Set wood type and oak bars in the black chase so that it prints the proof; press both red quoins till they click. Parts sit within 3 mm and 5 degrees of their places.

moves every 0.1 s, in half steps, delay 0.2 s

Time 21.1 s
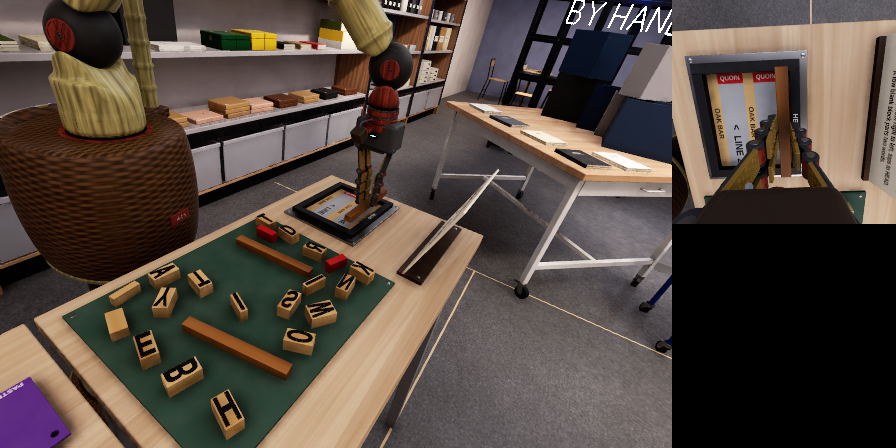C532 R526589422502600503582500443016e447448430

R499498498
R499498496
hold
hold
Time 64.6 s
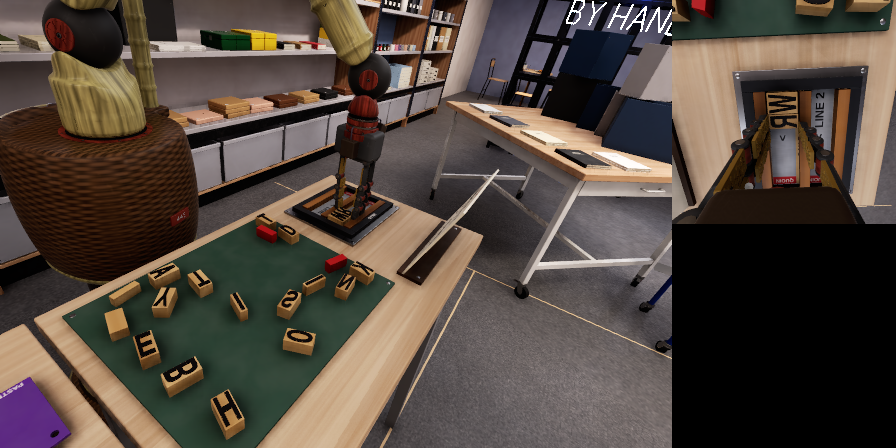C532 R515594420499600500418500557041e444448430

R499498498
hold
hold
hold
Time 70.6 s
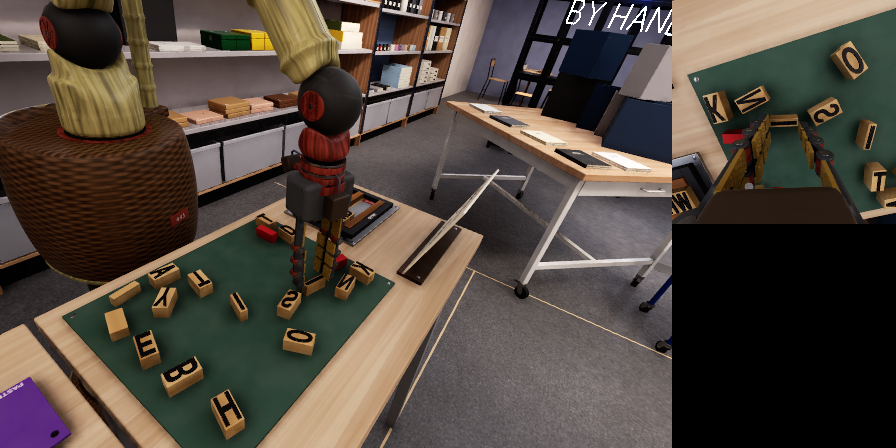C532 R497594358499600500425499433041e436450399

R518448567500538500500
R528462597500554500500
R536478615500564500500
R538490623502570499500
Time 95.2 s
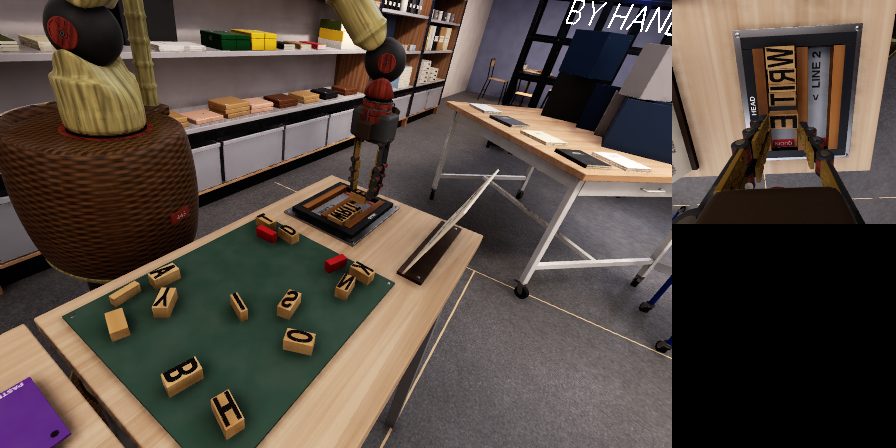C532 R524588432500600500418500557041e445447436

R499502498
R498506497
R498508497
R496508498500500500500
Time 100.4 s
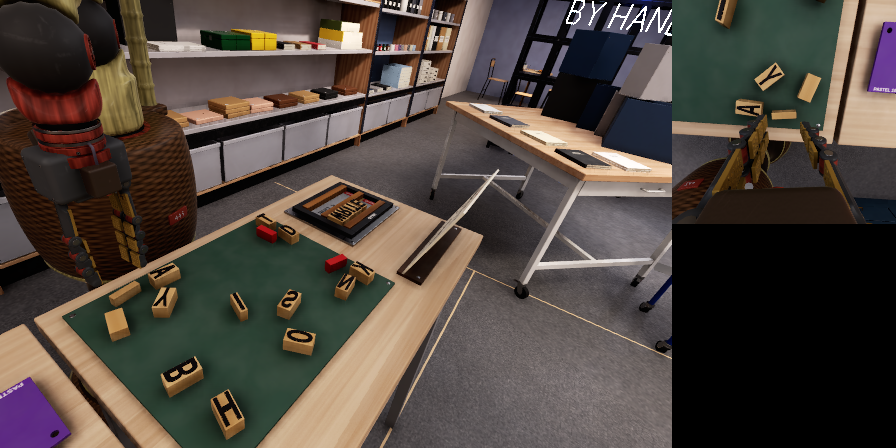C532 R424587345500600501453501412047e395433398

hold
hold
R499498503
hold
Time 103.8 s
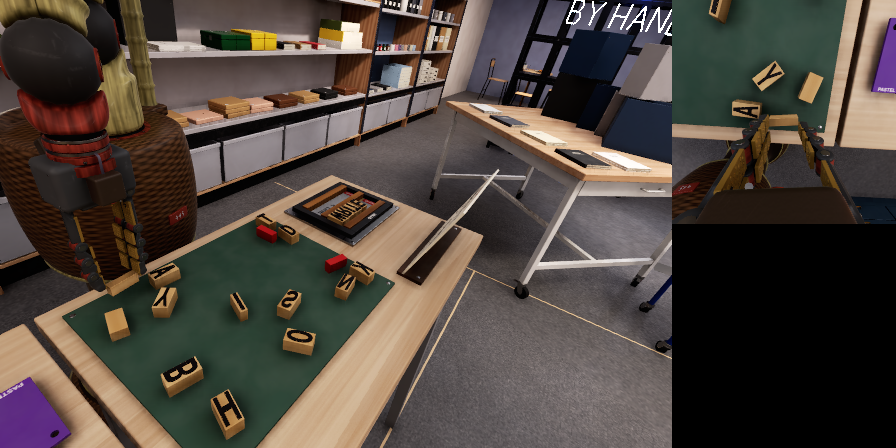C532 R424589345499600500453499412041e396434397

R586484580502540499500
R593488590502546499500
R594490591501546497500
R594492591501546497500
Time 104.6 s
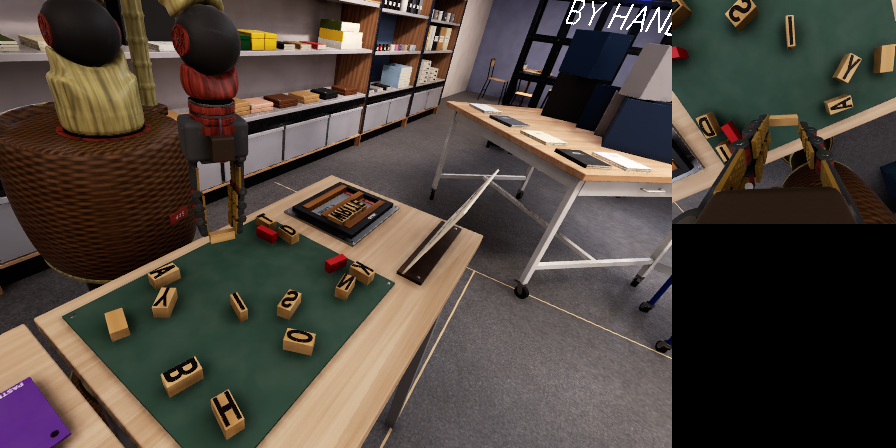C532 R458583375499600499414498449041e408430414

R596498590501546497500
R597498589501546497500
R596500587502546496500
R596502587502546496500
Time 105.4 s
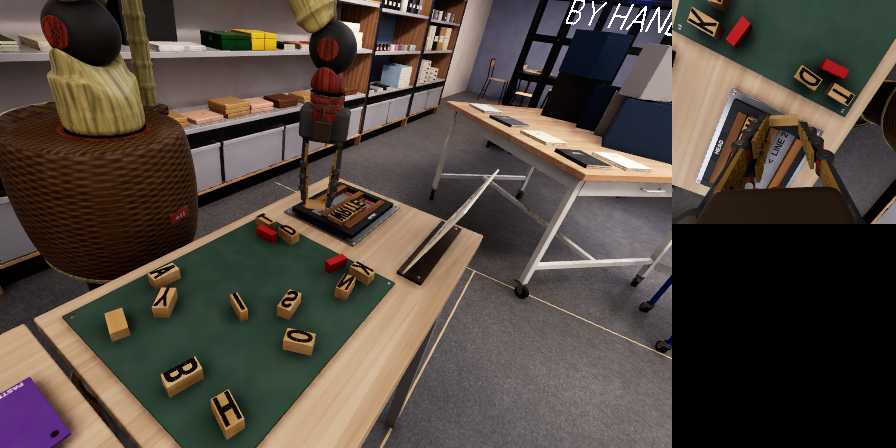C532 R499584412499600499401499514041e430437428

R591510584501544497500
R574516568503536498500
R555518550503528498500
R528512524
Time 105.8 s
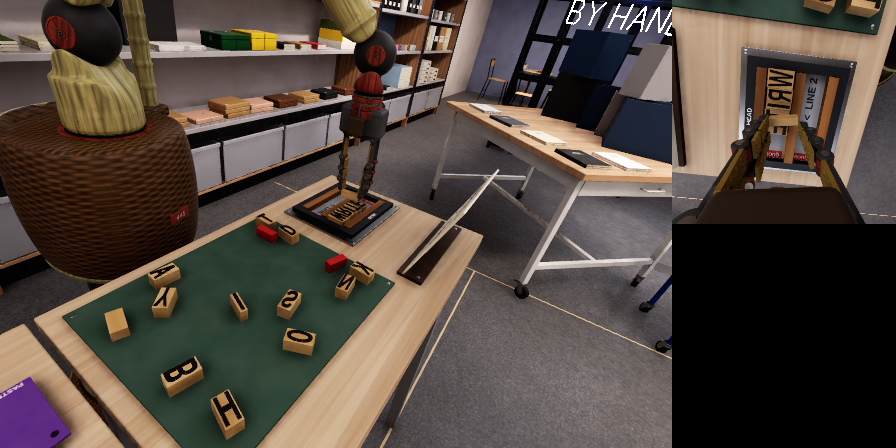C532 R519586430499600498411500546041e442445436

R507502507501506497500
hold
hold
hold
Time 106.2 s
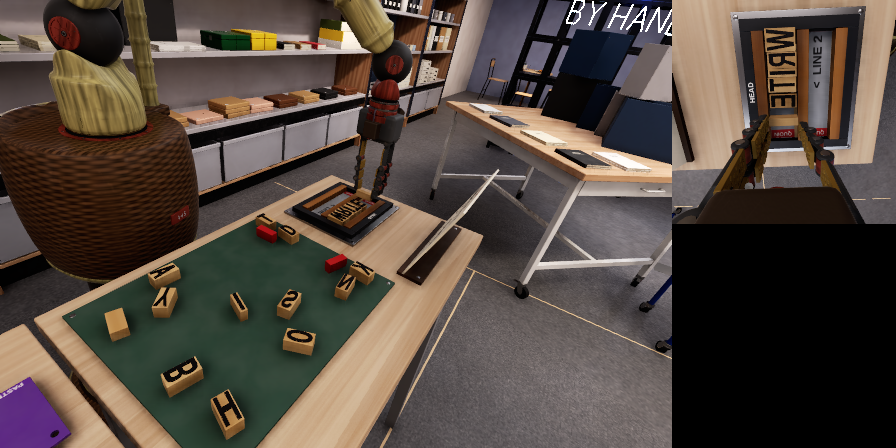C532 R527588437499600499418500557041e448449439

hold
R499498496
R498498494
hold
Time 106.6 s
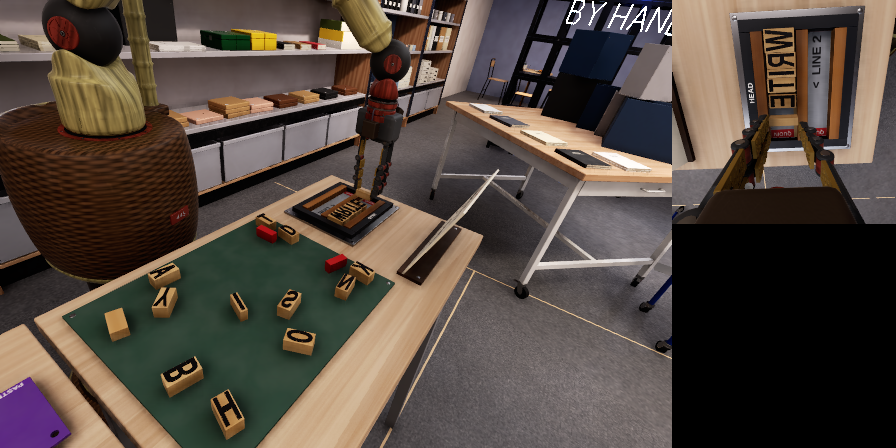C532 R527589437500600499418500557041e448449439

hold
hold
R497500499
R497504499
R497508499
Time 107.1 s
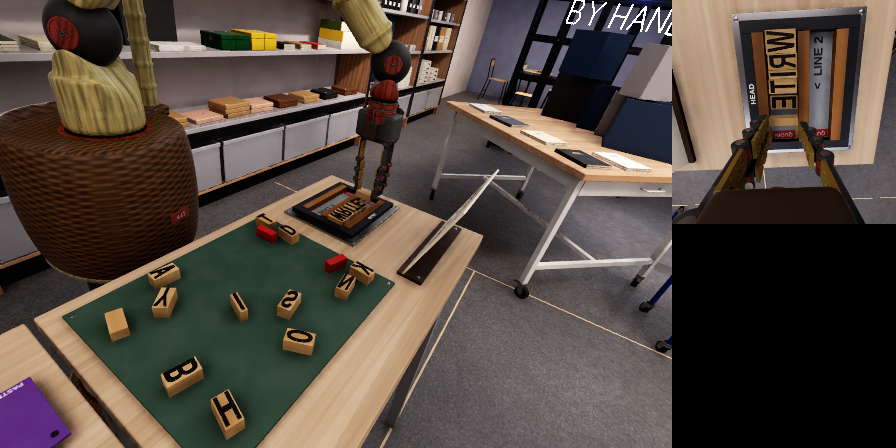C532 R527589436500600499418500557041e448449439

R497508499
R496508498
R496508498
R496508498
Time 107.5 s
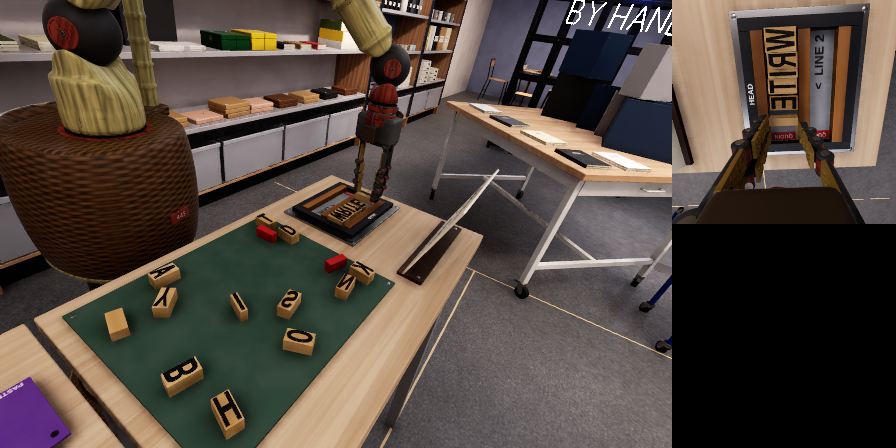C532 R527591436500600499418500557041e449450439

R496508498
R496508498
R497506499
R499504498
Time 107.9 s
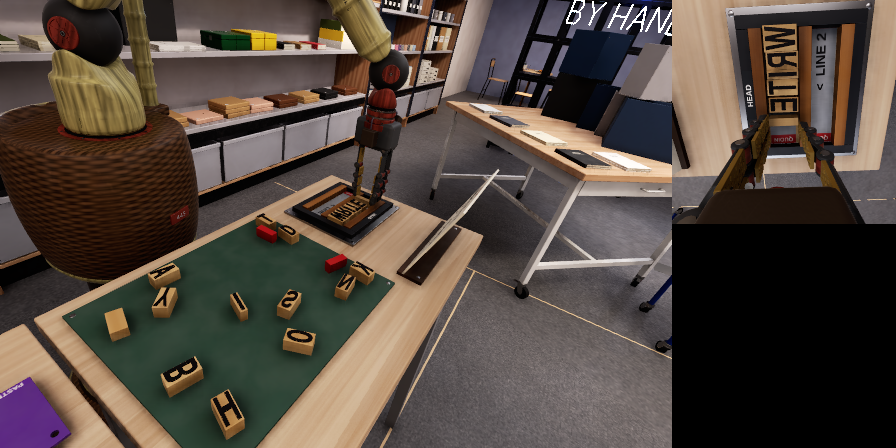C532 R527593436500600499418500557041e450452438

hold
R497496499500500500506
hold
hold
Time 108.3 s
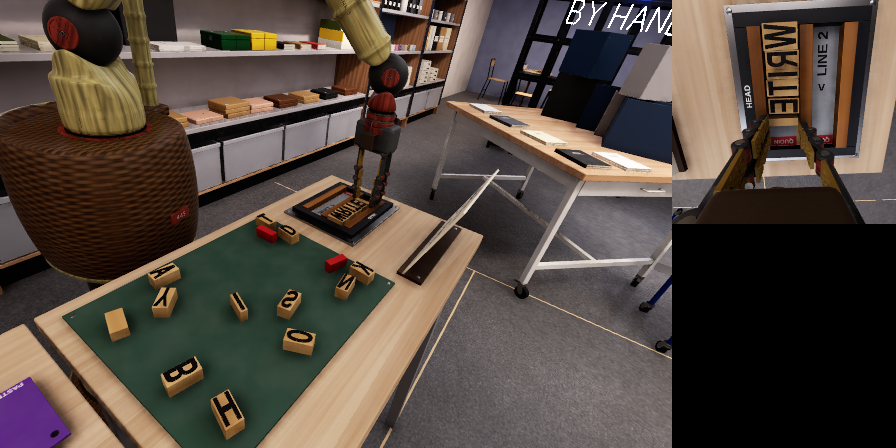C532 R527595436500600499418500557041e450452438

hold
hold
hold
hold
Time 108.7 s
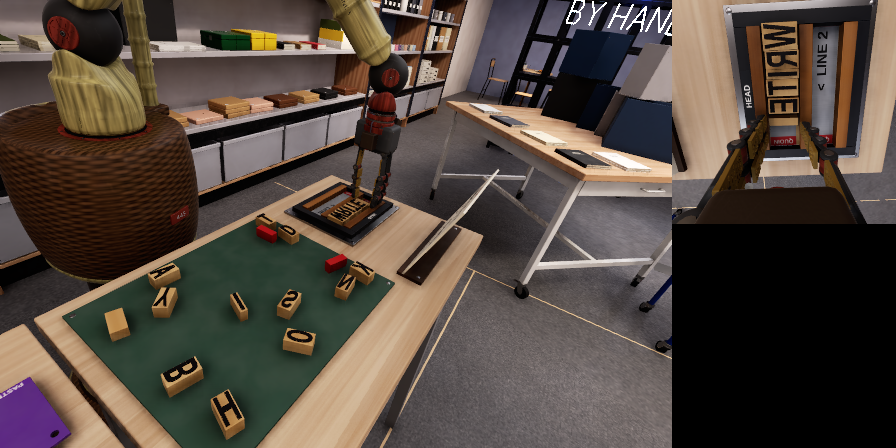C532 R527595436500600499418500557047e450452439

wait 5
R496494498
hold
hold
hold
R497480499
R493464493500500500504
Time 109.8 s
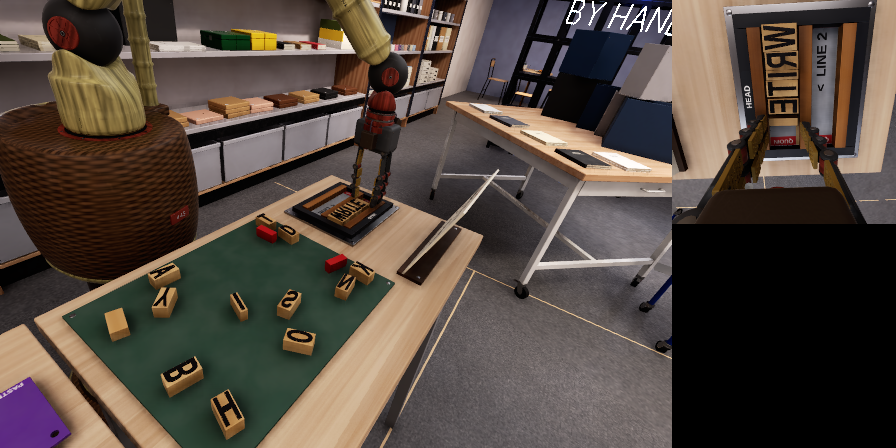C532 R527594436500600499418500557047e450452438

R475456459500504500500
R453460421500508500500
R440470398502510499500
R437480393500512500500
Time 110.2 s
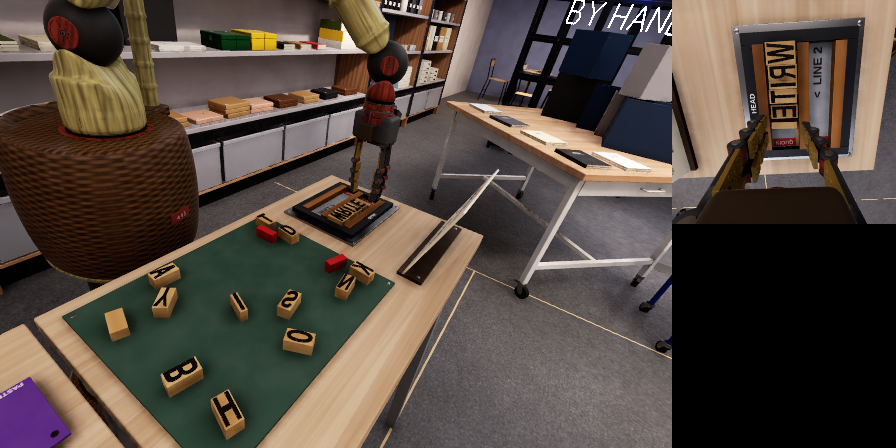C532 R522587428500600499419500559051e444446435

R438488395498512501500
R440490396498510501500
R439492394498510501500
R437494393498512501500
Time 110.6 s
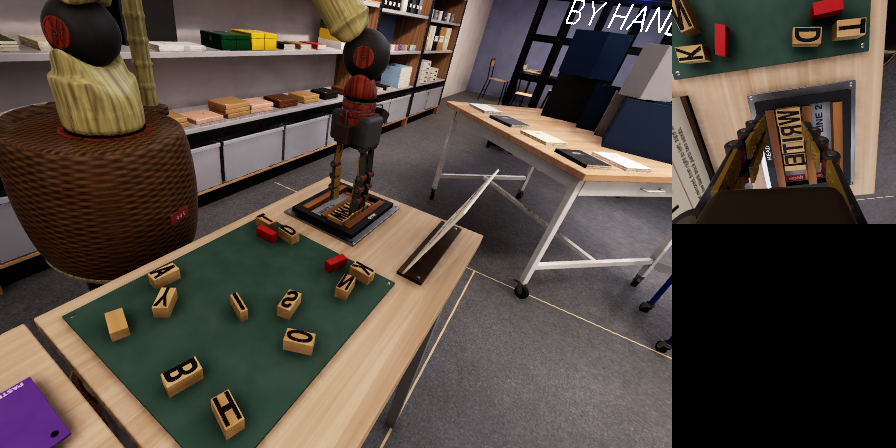C532 R511584409500600500424500565051e438442427

R438494392498512501500
R437496393498510501500
R438498392498510501500
R438500392498510501500
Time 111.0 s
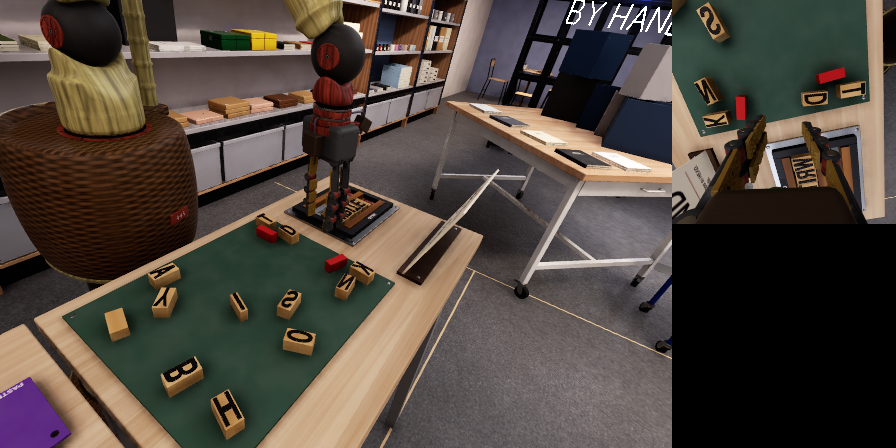C532 R498584387500600500430500571051e431440417

R439500394498512501500
R439502394498512501500
R439504394498510501500
R442506397498510501500
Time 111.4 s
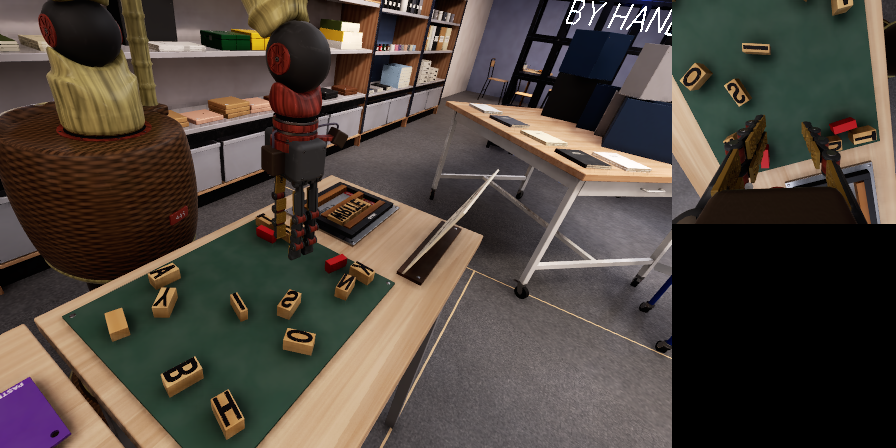C532 R485584364500600500436500577051e425439407

R450508413498508501500
R462510436498506501500
R481506467
hold
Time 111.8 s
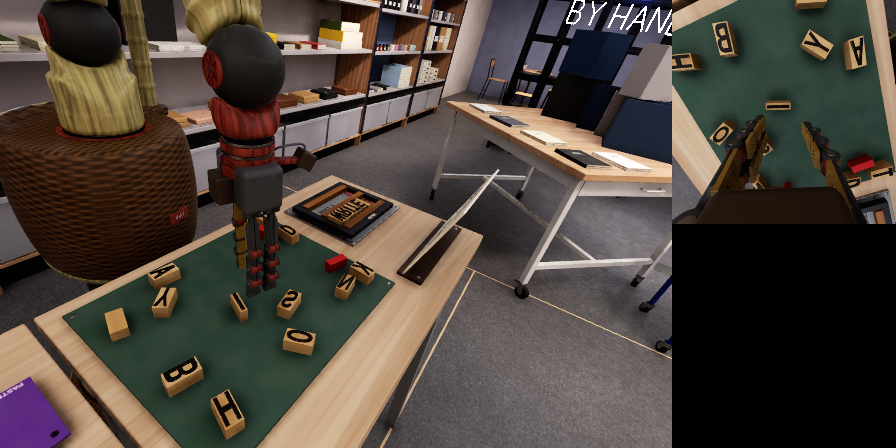C532 R473586345500600501441499581051e420441396

hold
hold
hold
R498498501
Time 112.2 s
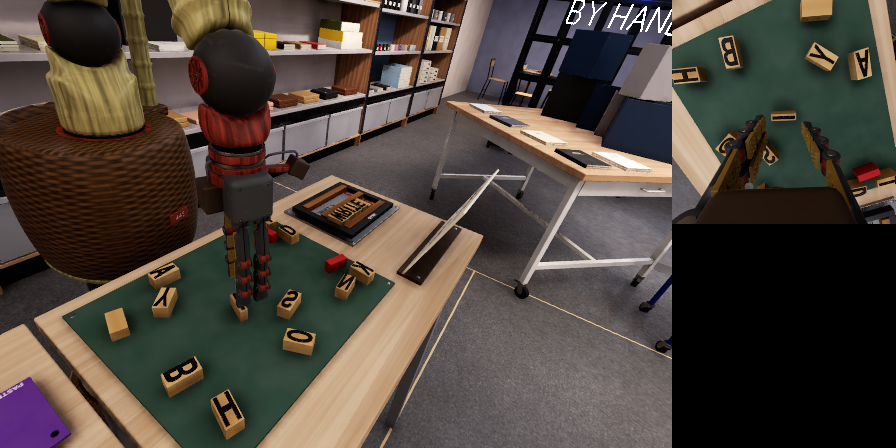C532 R472587342500600500441499581051e420442394

R499498503
R501498504
hold
hold
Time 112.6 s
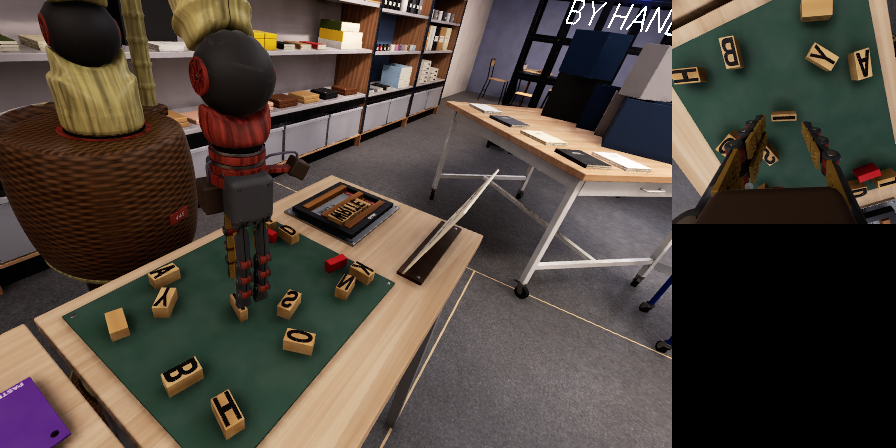C532 R472587342499600500441500581051e420443394

hold
R499512503
R499528503
R498532504
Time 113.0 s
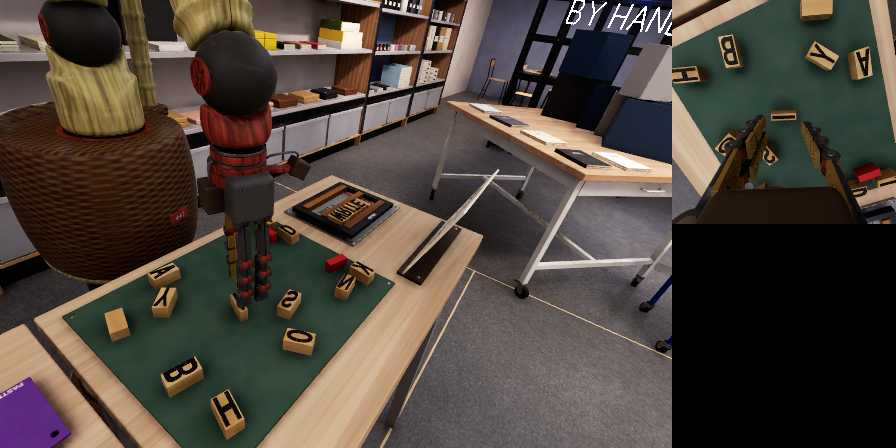C532 R472588342500600500441500581051e421443394

R498522501
R497512502
R498506504
hold
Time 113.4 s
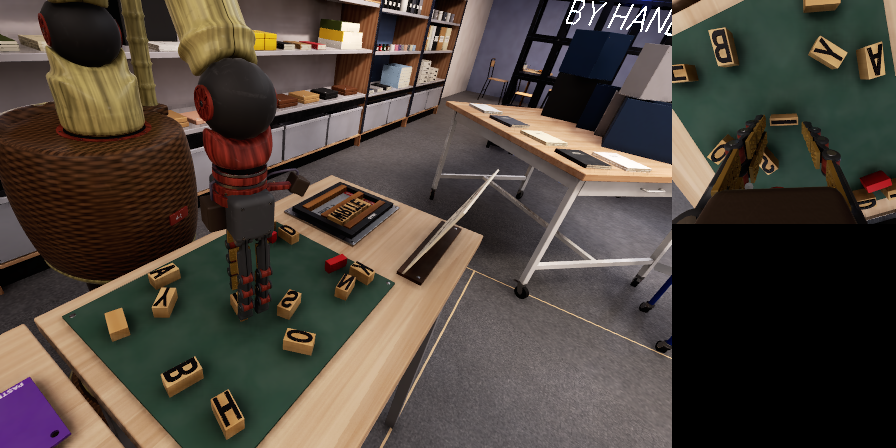C532 R472594342499600500441499581051e422446392

R499498503
R498498501500500500487
hold
hold
hold
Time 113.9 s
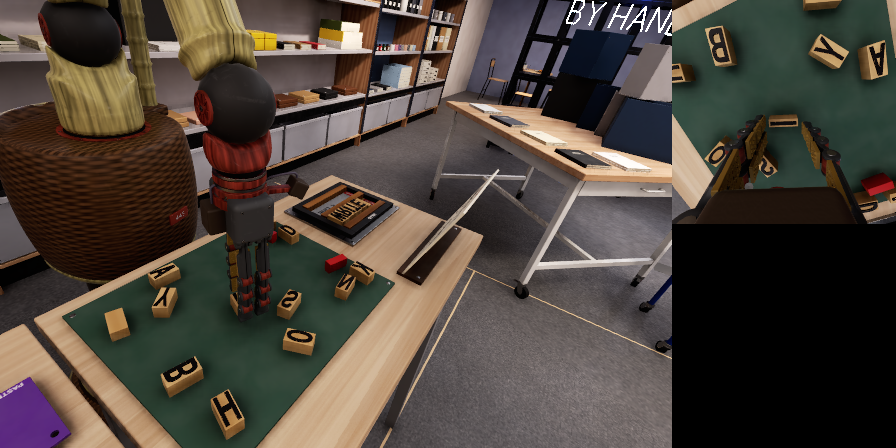C532 R472595342499600500441499581051e423447391

hold
hold
hold
R499496503
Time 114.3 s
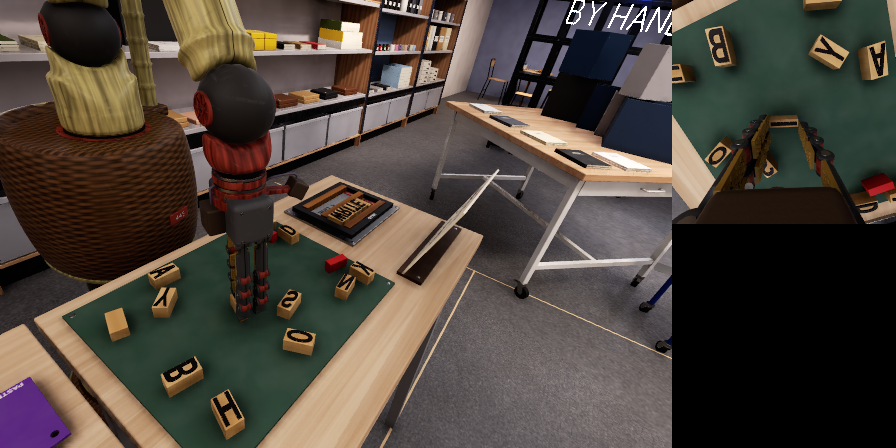C532 R472595342499600500441499581041e423447391

R499496503499500498496
hold
hold
hold
hold
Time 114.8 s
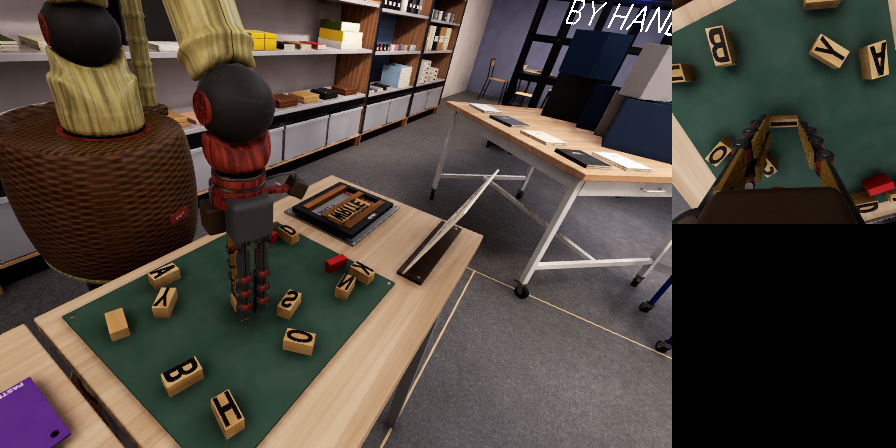C532 R472595342500600500441500581041e423446391

hold
hold
hold
R498494504
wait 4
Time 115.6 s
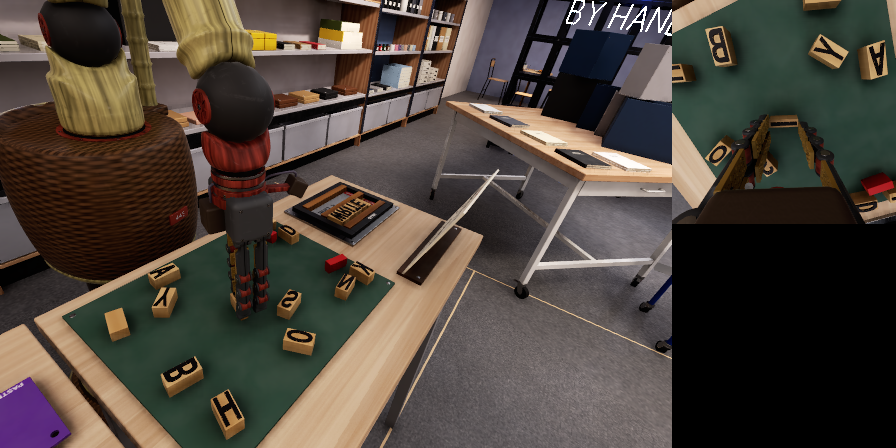C532 R472594343500600500441500581041e422446392

R499480503
R503462508
R518450534500498500500
R534452566501494502500
R550464594499490503500
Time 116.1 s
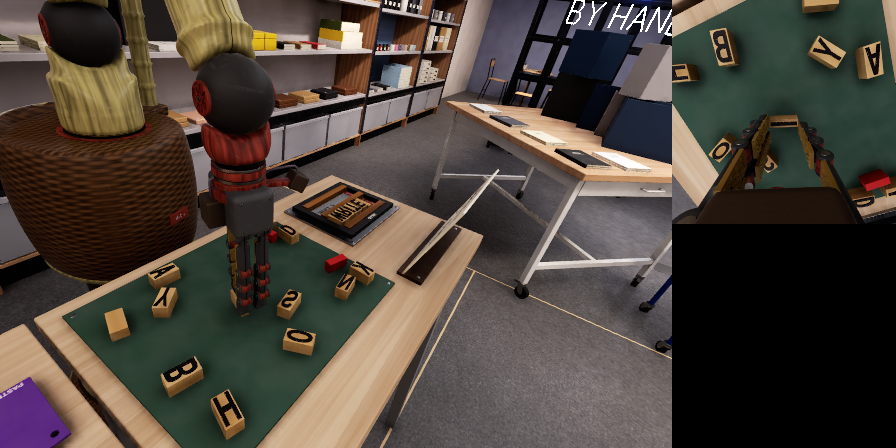C532 R473591343500600500441500581041e421444393

R559478607500490500500
R562490612502490499500
R564492611502488499500
R562494612502488499500
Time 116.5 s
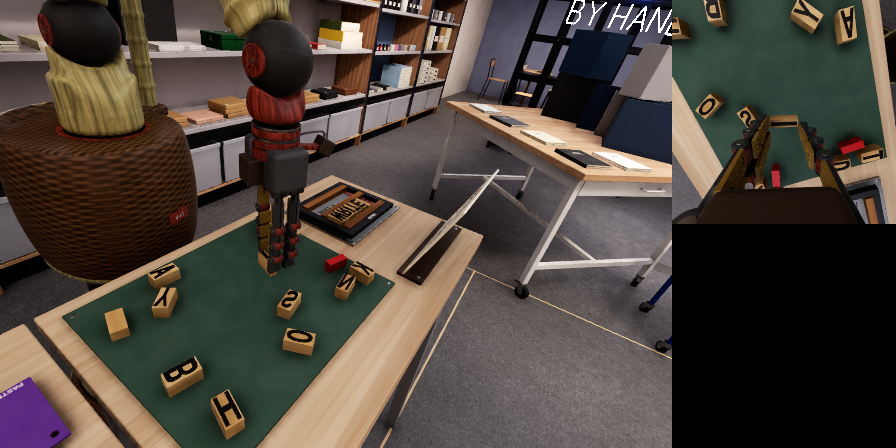C532 R482584360499600499437500577041e423440404

R563494614502488499500
R563496614502488499500
R563498614502490499500
R562498612503490498500
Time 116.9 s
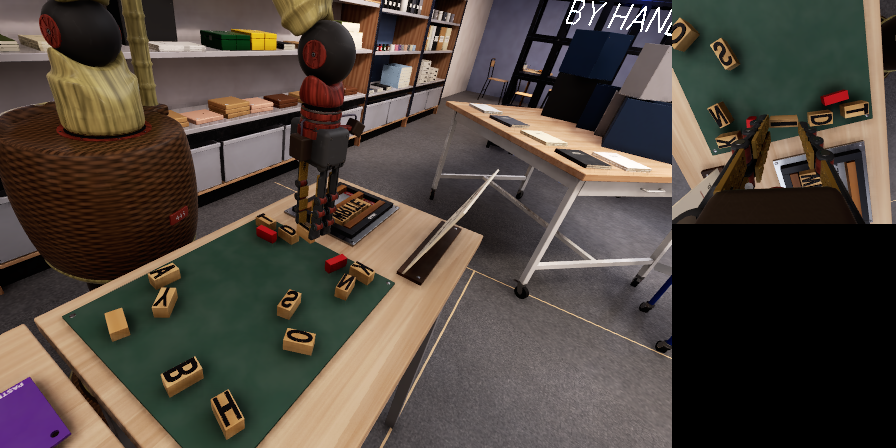C532 R496583383499600499430500572041e429439415

R562498612503488498500
R564500611502488499500
R564504611502490499500
R563506609502490499500
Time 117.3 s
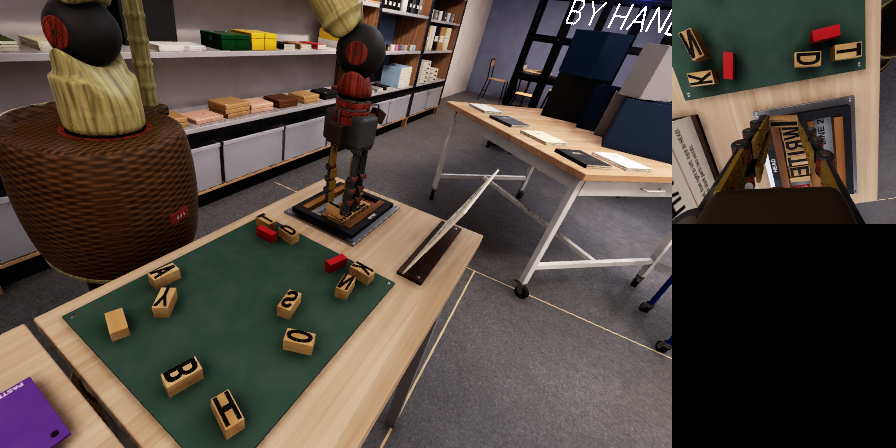C532 R510583407499600499425500566041e436441426

R561508606503488498500
R549512588503490498500
R535514563502494499500
R518508531
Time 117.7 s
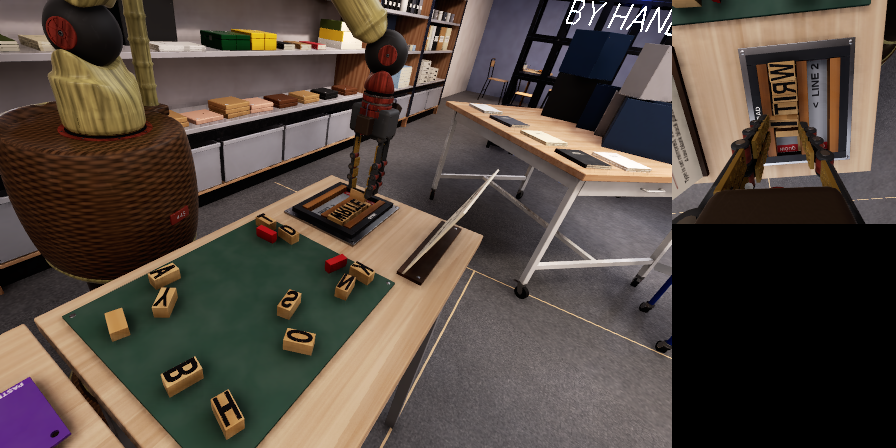C532 R524585430499600499420500560041e445446436

hold
R498496497
R498496497502500499500
hold
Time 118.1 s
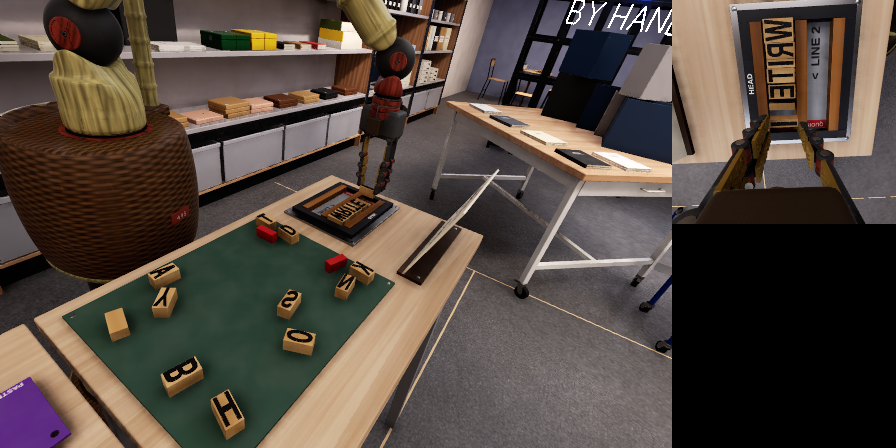C532 R529587439499600499418500557041e448450440

hold
hold
R497496499
R496496498
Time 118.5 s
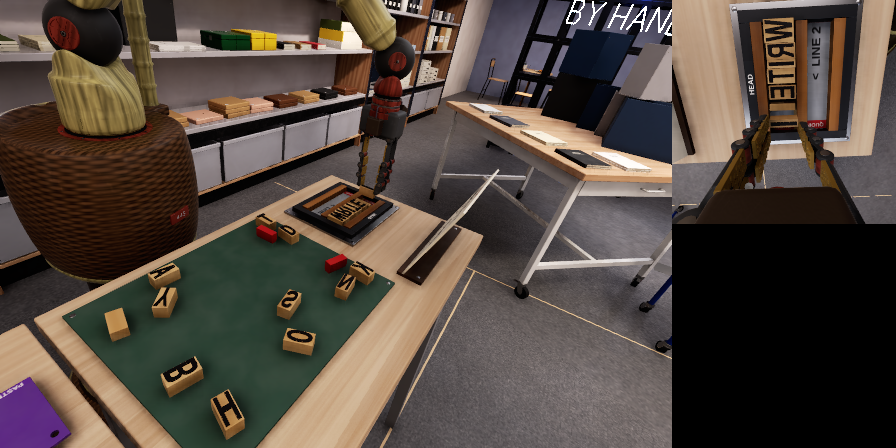C532 R529587439499600500418500557041e448450440

R495496496
hold
hold
hold
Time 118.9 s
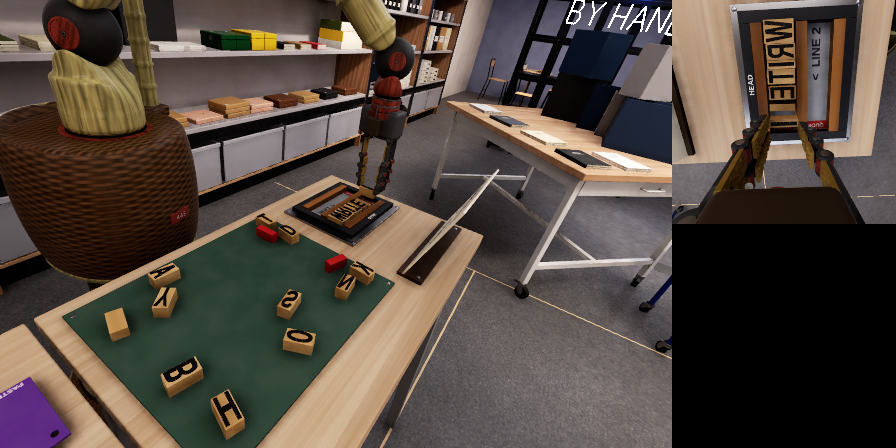C532 R529587439499600500418500557041e448450440

R499498498
R499502498
R496506498
R496508498
R497508499
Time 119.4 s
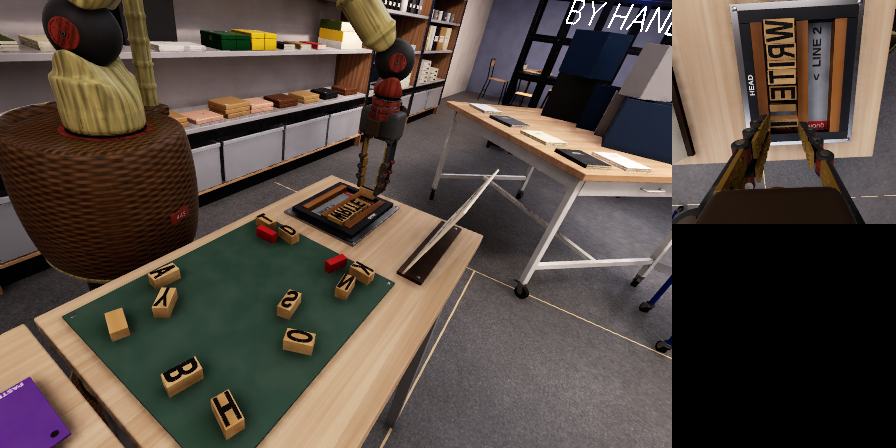C532 R529588439499600500418500557041e449450440

R497508499
R496510498
R495508496
R494508494
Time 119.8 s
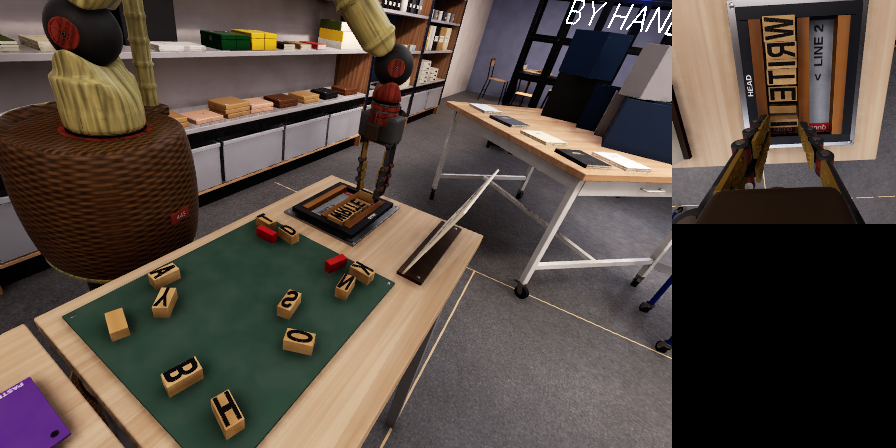C532 R529591439499600500418500557041e450451440

R494506494
R493504493
R492500491
R491498489
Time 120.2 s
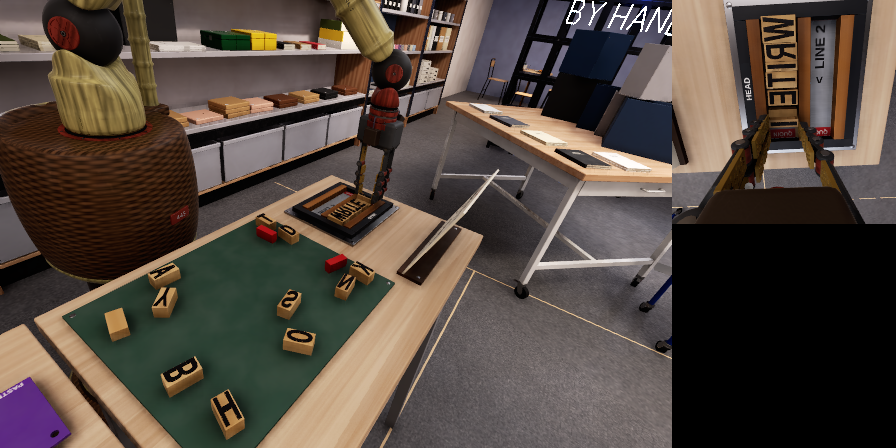C532 R528593438499600500418500557041e450452439

R492498491
R495500496
hold
R497498499499500498510
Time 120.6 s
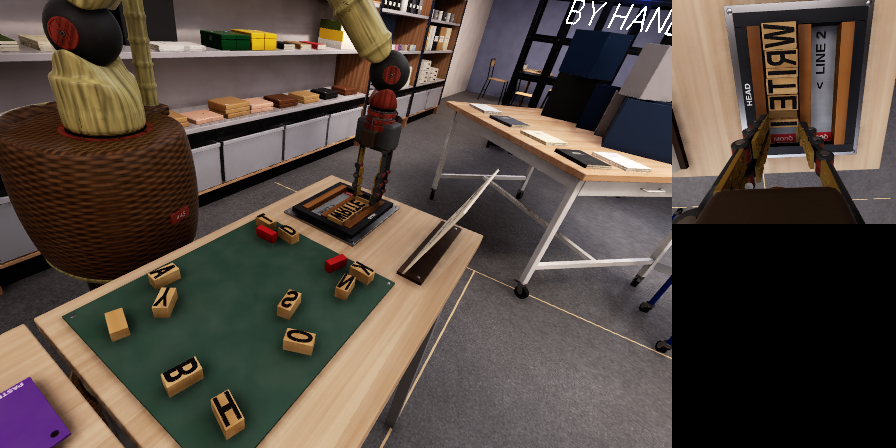C532 R527593436499600500418500557041e450452439

R497496499501500497506
hold
hold
hold
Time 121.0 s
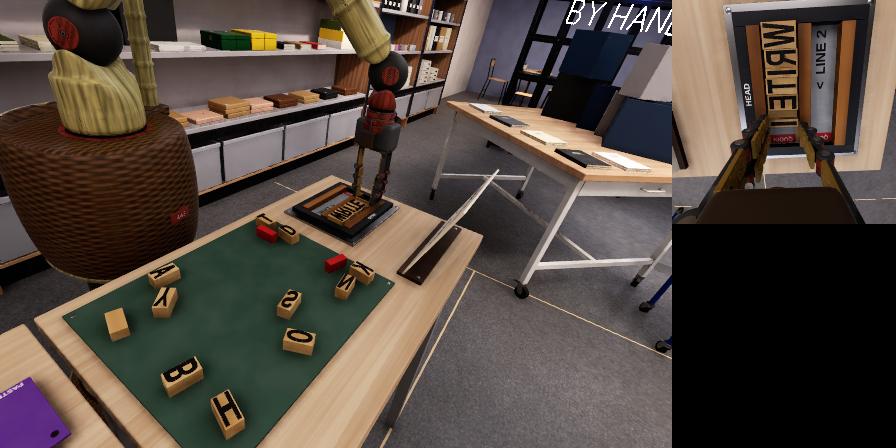C532 R527594436500600500418500557048e450452439

hold
hold
hold
R496480498500498500500
R492462496500494500504
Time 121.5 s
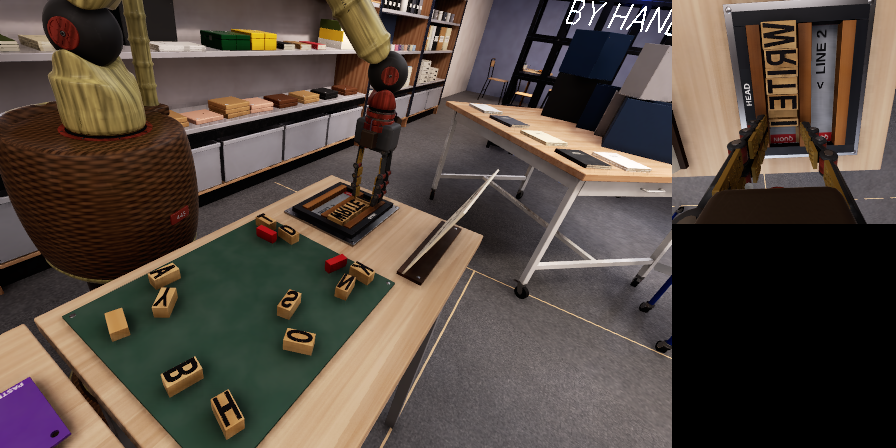C532 R527594436500600500418500557047e450452439

R478458486500470500500
R459466474498442501500
R450478468498428501500
R450484468500426500500
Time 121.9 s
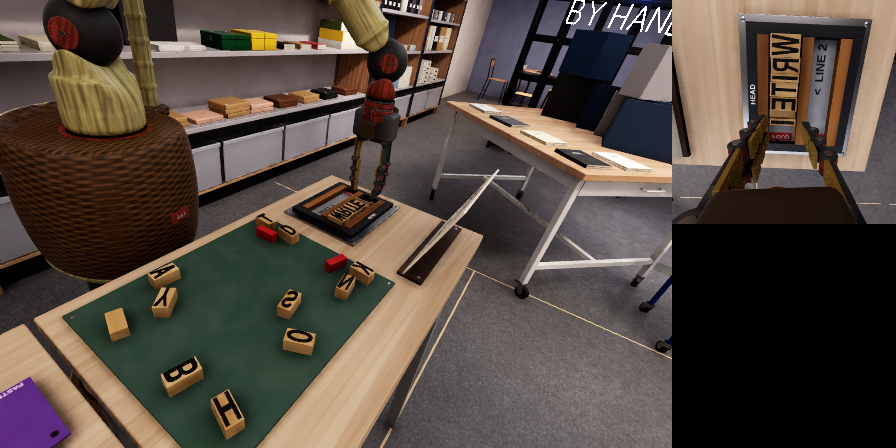C532 R524588435500600500410500544047e446448438

R451490470501428502500
R451490470499428503500
R450492468498426501500
R450492468498426501500
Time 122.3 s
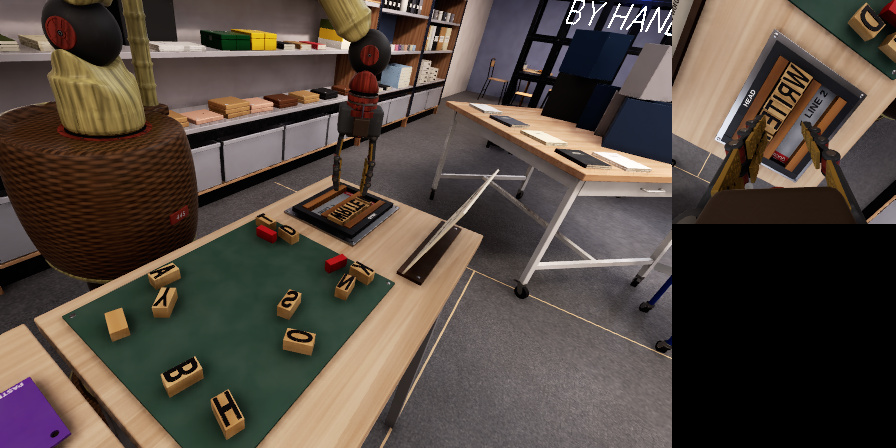C532 R514585428500600500400500493051e439443435

R450492468500428500500
R451494470500428500500
R450496468498426501500
R451496470498426501500
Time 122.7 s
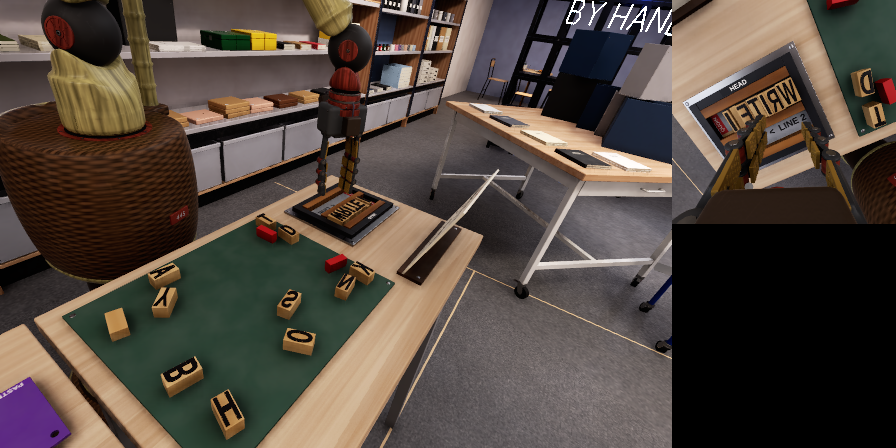C532 R504584422500600500418500443051e433439433

R451496470498426501500
R450498468499426503500
R450498468498428501500
R450498468500428500500
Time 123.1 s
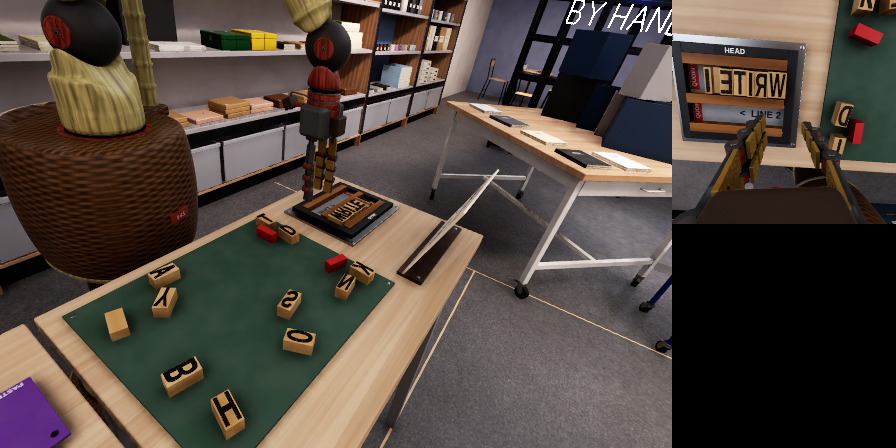C532 R494584416500600499459500409051e427436430

R451498470500426500500
R451498470498426501500
R451500470498426501500
R450502468498426501500
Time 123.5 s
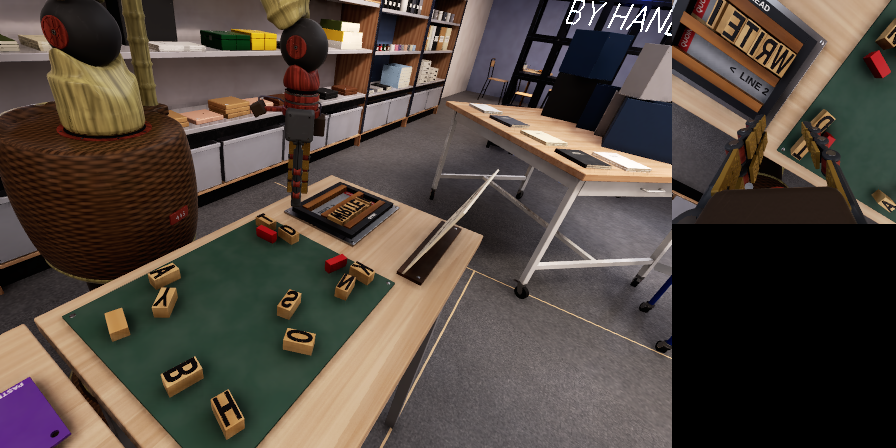C532 R483584409500600500518500402051e419433427

R450504468498428501500
R453504469500430500500
R460506476500440500500
R471508481498454501500
